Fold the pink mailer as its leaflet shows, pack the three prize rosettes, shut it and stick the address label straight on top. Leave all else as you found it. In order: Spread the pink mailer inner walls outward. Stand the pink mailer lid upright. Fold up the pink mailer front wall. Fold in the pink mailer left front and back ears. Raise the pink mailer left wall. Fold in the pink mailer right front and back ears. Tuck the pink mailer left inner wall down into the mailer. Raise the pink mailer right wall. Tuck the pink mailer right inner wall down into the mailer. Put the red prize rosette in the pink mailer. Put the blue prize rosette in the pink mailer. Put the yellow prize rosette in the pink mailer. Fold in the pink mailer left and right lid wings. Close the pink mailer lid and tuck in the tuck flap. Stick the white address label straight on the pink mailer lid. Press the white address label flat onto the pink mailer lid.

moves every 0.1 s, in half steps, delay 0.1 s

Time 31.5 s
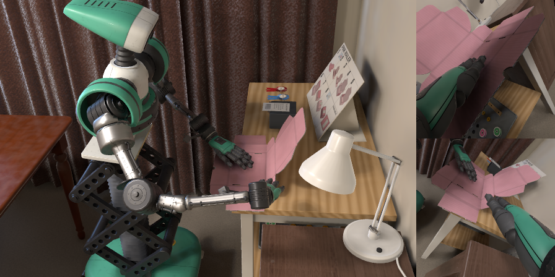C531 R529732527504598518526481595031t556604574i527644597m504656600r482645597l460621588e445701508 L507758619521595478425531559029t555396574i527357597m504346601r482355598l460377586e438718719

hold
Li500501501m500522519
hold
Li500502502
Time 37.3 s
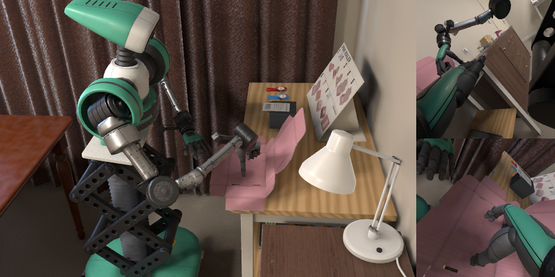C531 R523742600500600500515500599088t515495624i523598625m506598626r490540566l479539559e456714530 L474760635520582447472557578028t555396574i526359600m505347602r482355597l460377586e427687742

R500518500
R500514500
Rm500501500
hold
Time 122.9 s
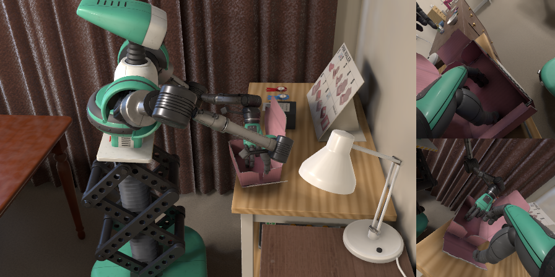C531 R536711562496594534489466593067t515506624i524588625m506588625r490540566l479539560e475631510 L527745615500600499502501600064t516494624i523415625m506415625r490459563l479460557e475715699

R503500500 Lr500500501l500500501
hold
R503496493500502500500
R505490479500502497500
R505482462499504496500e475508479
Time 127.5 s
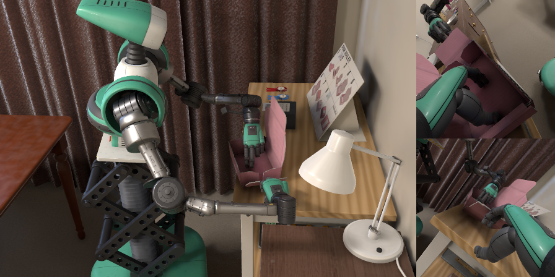C531 R537737548494585552491447585049t515514624i524579625m506579625r490540566l479539560e465703512 L527745615500600499502501600064t516494624i523415625m506415624r490459564l479460558e475715699

R495472541
R496474542m500501500
R495476545
R497480544m501501500
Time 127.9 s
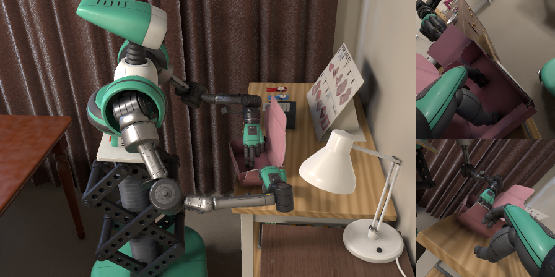C531 R536731556494584554491446583049t515514624i524579625m506579625r490540566l479539560e463704512 L527745615500600499502501600064t516494624i523415625m506415624r490459564l479460558e475715699

R496486540
R497490530e496510505
R498496518
hold
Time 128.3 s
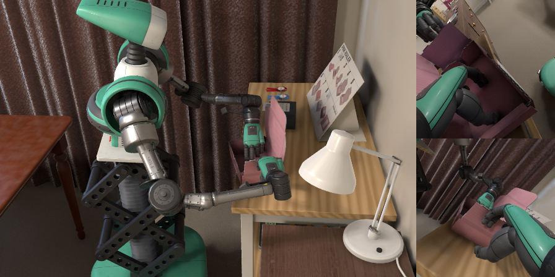C531 R535727564494584554491446583049t515514624i524579625m507579625r490540566l479539560e462705512 L527745615500600499502501600064t516494624i523415625m506415624r490459564l479460558e475715699

Rm500502500
hold
hold
R500502510501500502500m499501500
R499504523504500502500
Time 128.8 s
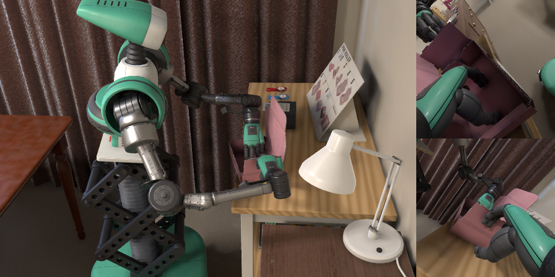C531 R535727565494584554491445583050t515514624i524579625m507580625r490540566l479539560e462705512 L527745615500600499502501600064t516494624i523415625m506415624r490459564l479460558e475715699

R497504537506500501500
R497504544506500501500
R495506545504500499500
R495512545m500500501
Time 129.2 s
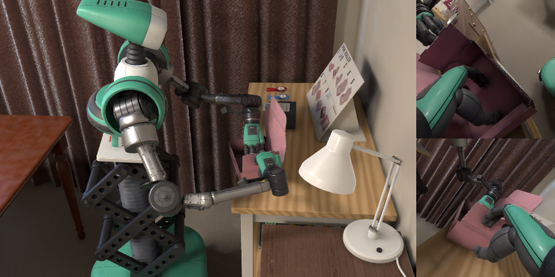C531 R534727572493582557491442581050t515514624i524579625m506580625r490540566l479539560e462707514 L527745615500600499502501600064t516494624i523415625m506415624r490459564l479460558e475715699

R496518542
R497526541496500501500m500499500
R500526537486502500500i500503501
R502524533474502499500
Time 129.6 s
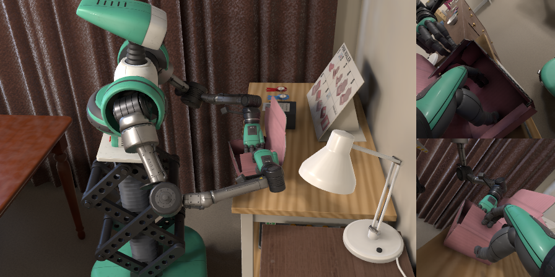C531 R533731580494582557491443582049t515514624i523577625m506579625r490540566l479539560e461710516 L527745615500600499502501600064t516494624i523416625m506415624r490459564l479460558e475715699

R503518525468500496500
R502514520465500496500m501502500
R503510515468500496500e514490500
R503508510476500497500i500499499
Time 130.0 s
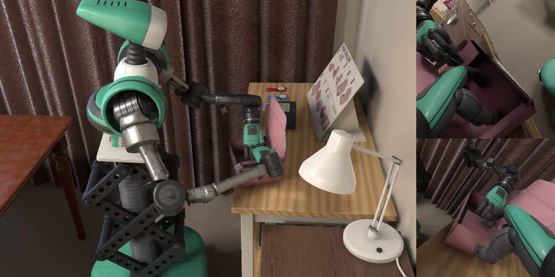C531 R533734585496593537490463592050t515514624i523580626m506580625r490540566l479539560e464708515 L527745615500600499502501600064t516494624i523415625m506415624r490459564l479460558e475715699

R501504504487500499500m500500501
hold
R502504499 L500524503
hold
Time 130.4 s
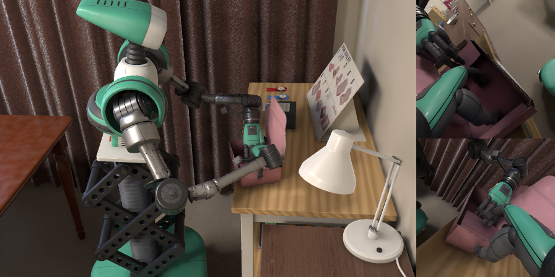C531 R533735585497595530490470595050t515514624i523579625m507580625r490540566l479539560e465707515 L527745615500600499502501600064t516494624i523415625m506415624r490459564l479460558e475715699

R503504500498500501500
hold
Rm499499501
R502504499497500500500t500505500i500496500m499500500
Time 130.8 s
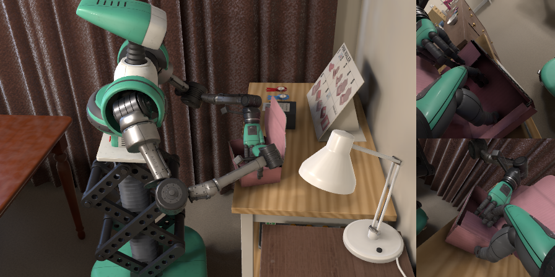C531 R533735585497596529490471595050t515514624i523579625m507580625r490540566l479539560e466707516 L527745615500600499502501600064t516494624i523415625m506415624r490459564l479460558e475715698

R502506499492500499500
R503508498484500499500t500505500i500496500
R503510498480500500500t500504500i500501500
R503510498477500499500t500503500
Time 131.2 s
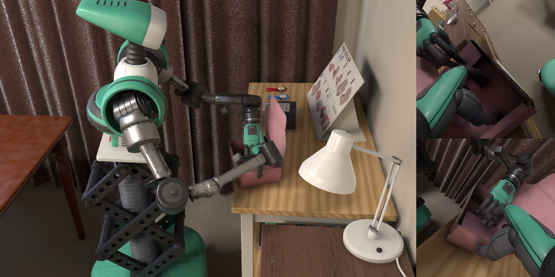C531 R533735585498597522490478597044t515519624i524577625m506580625r490540566l479539560e466706515 L527745615500600499502501600064t516494624i523415625m506415624r490459564l479460558e475715698

R503510498476500497500t500503500
R503508498476500497500t500503500
R503510498477500499500t500503500
R502510499477500499500t499503500
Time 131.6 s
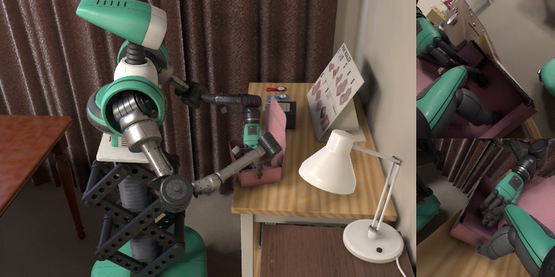C531 R533737584499600506490494599041t516523624i523578625m506580625r490540566l479539560e469704515 L527745615500600499503501600064t516494624i523415625m506415624r490459564l479460558e475715698

R502510499476498497500t499503500
R503508498480498497500t500503500
R503506498487500499500t500503500
R502506499493500500500t500503500
